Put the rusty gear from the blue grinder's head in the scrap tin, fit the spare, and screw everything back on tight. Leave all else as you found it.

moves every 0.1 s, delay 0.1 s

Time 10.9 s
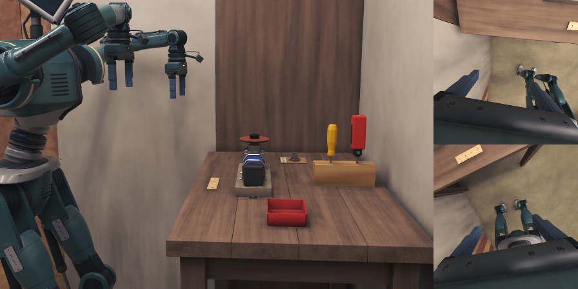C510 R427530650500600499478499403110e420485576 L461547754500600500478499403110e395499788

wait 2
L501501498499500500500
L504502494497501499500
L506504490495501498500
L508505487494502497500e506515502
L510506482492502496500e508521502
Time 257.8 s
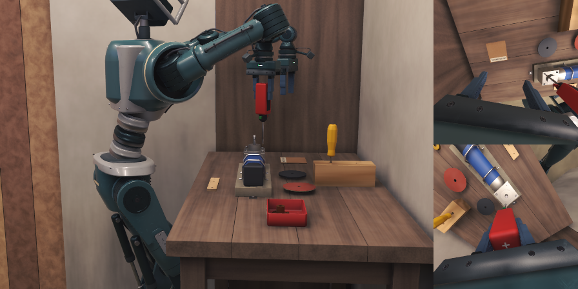C510 R538544708500600501416500554042e537482633 L565543748500600500455500411078e491496766

R474493504499502500500
R470499502499503500500
R474504500500503500500
R483507499
R492509499e500499501
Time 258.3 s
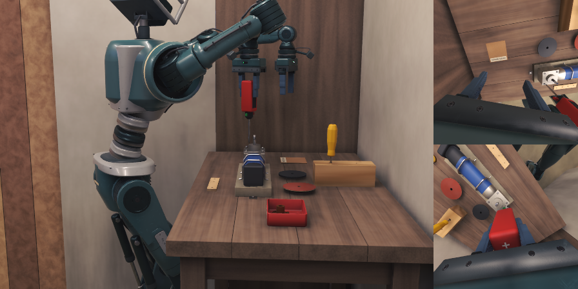C510 R526543709501600500418501557042e535478635 L564543749501600500455500411078e491496766

R498510500e501500502
R500509500e501502502
R500509500e502503501
hold
hold
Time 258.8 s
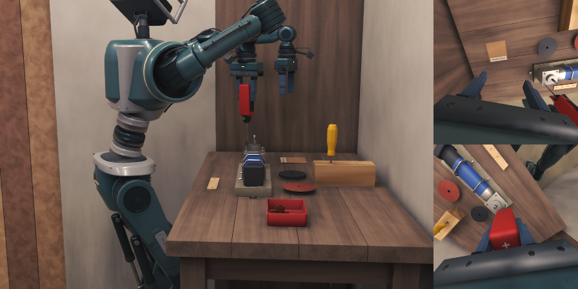C510 R524546709501600500418501557042e535478635 L564543748501600500455500411078e491496766

hold
hold
hold
R501508500
hold
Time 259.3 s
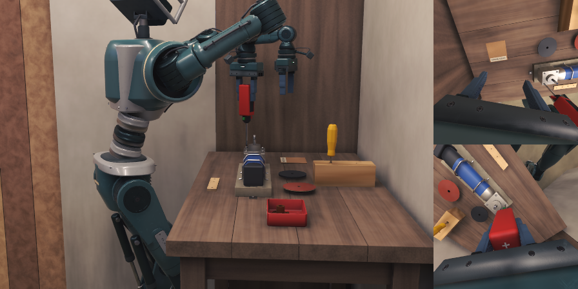C510 R524546709501600500418501557042e535478636 L564544748501600500455500411078e491496767

hold
hold
R501508500
hold
hold
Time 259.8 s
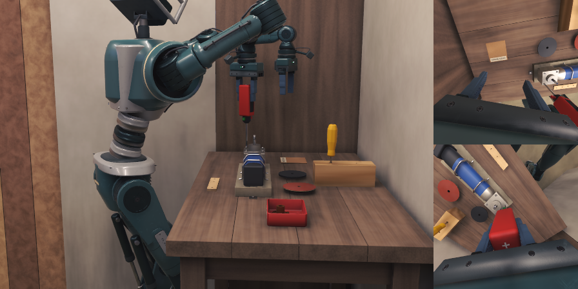C510 R524546709501600500418501557042e535478636 L564543748501600500455500411078e491496767

R501508500
hold
R501508500
hold
R501508500
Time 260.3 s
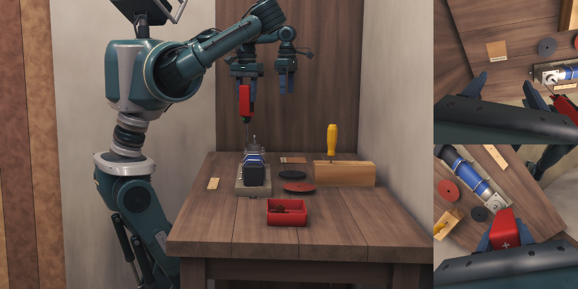C510 R525546709501600500418501557042e535478636 L564543748501600500455500411078e491496766

hold
R501508500
hold
R501508500
hold
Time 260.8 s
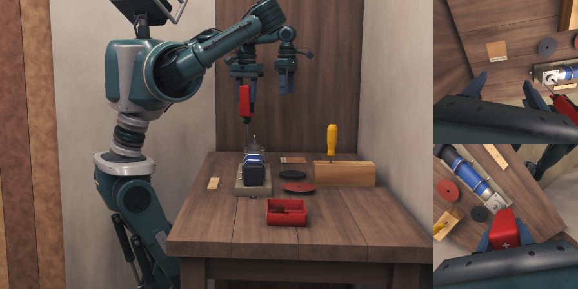C510 R525547709501600500418501557042e535479636 L564543748501600500455500411078e491496766

hold
hold
hold
hold
hold
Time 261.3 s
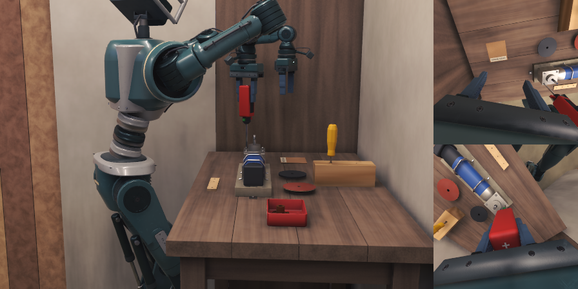C510 R525547709501600500417501555042e535479636 L564543748501600500455500411078e491496766

hold
hold
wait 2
R501502500
R501497500
R500493500500499500500
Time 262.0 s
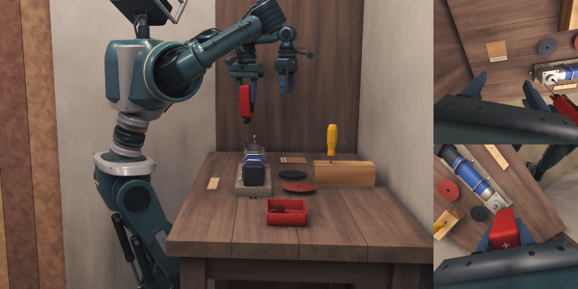C510 R525547709501600500417501556042e535479636 L564544748501600500455500411078e491496766

R500489498500497500500
R498484491
R495487483500500500500
R496493474500502500500
R498499470500503500500
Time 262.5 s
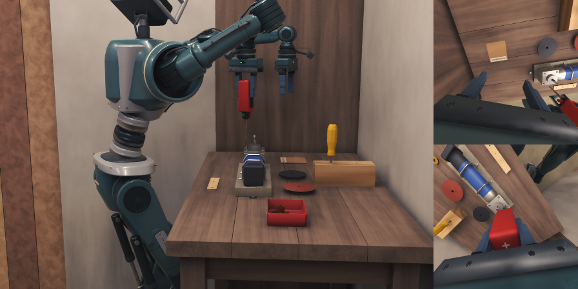C510 R523542704500600500416500554042e534478632 L565543749501600500455500411078e491496766

R500504475500503500500
R501508484
R501509493
R500509498
R500509500e501501501
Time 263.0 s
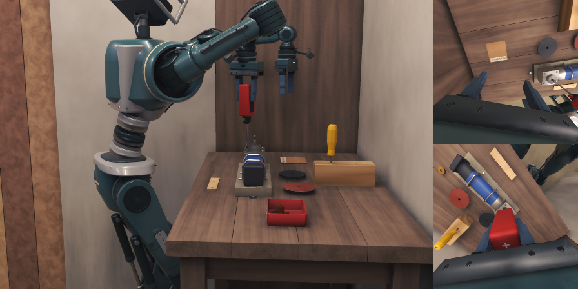C510 R524545695500600500418500557042e533480621 L565544749500600500455500411078e491496766

R500509500e500500501
hold
R501509500
hold
hold
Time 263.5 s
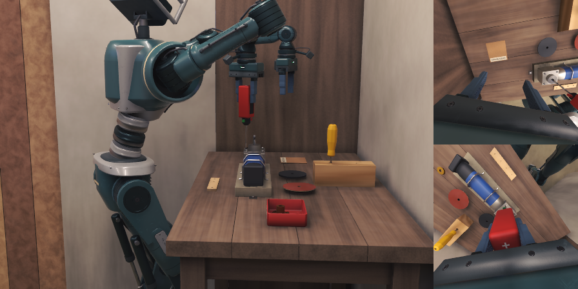C510 R523546695500600500418500557042e533480621 L564543748501600500455500411078e491496766

L501500500
hold
hold
hold
hold
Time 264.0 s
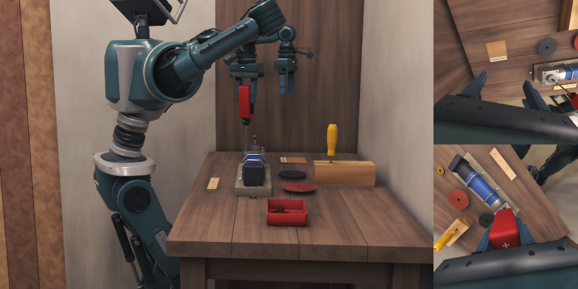C510 R523546695500600500418500557042e533480621 L564543748501600500455500411078e491496766

hold
R501508500
hold
R501508500
hold
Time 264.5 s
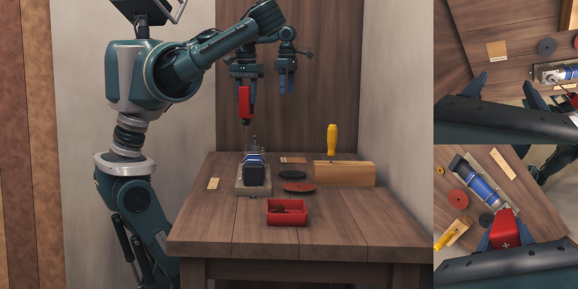C510 R523546695500600500418500557042e533480621 L564543748501600500455500411078e491496766

R501508500
hold
R501509500
hold
hold
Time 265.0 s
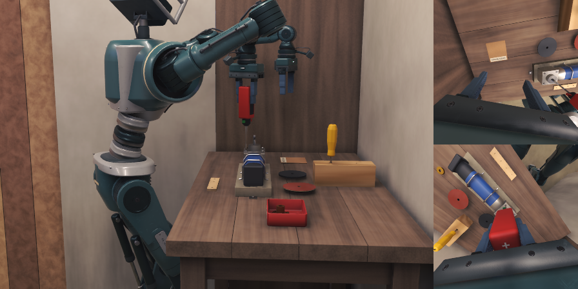C510 R523546695500600500418500557042e533480621 L564543748501600500455500411078e491496766

hold
hold
hold
hold
hold
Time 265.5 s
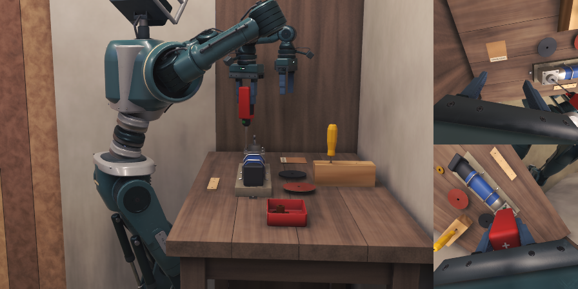C510 R523547695500600500417500556042e534480621 L564543748501600500455500411078e491496766

hold
hold
hold
hold
hold
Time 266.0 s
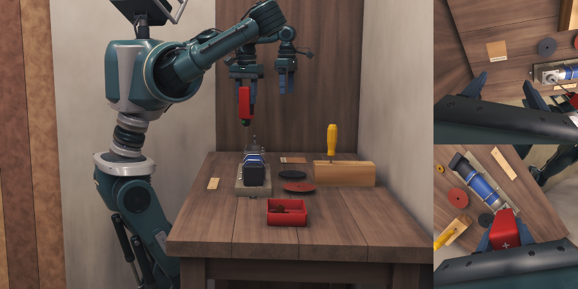C510 R523547695500600500416500555042e534481621 L564543748501600500455500411078e491496766

hold
R501502500
R500497500
R500493500500500500500
R500489500500498500500
R500486500500498500500
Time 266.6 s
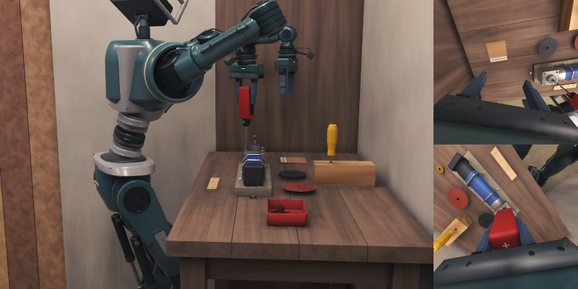C510 R523547695500600500417500555042e533481621 L565544749500600500455500411078e491496766

R499491500
R500497500
hold
R500499500
hold
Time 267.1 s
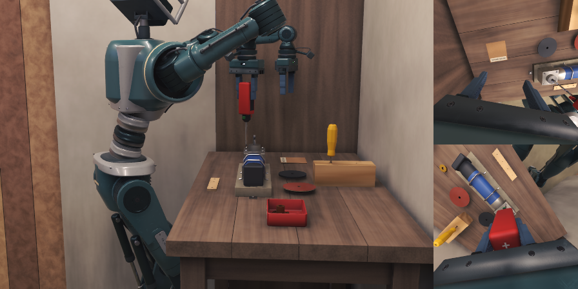C510 R524543695500600500416500554042e533480621 L565543748500600500455500411078e491496766

R500497500
R501487500500498500500
R502474500500496500500
R506459498500495499500
R512451496500494500500e490488494
R522451493500494500500e492491493
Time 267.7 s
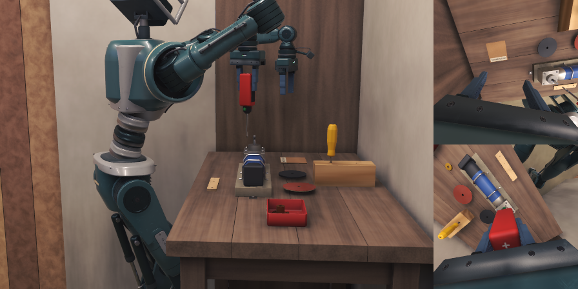C510 R525533694500600500413500550042e531477620 L565543749500600500455500411078e491496766

R533459490500494500500e496496494
R544472487500494500500e500503494
R550484484500494499500e503508495
R554493483500495499500e505510496
R554497484500495499500e506509500
